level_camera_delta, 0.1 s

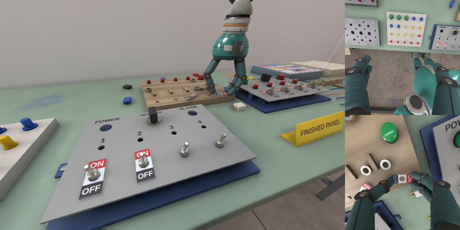R 154 143 372, 0 100 1, 100 0 -5, 33, tips 0 -25 146, 12 25 147, -12 25 146. L -360 -209 4, 0 100 0, 95 0 30, 126, tips 0 75 145, 12 -74 147, -12 -74 147. Base. Head -18 33. Camera 182, 0 55 84, 100 0 0

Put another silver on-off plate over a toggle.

R500500500500500500482t500511497i500492498m500492498 L500500500 B500500500 E500499
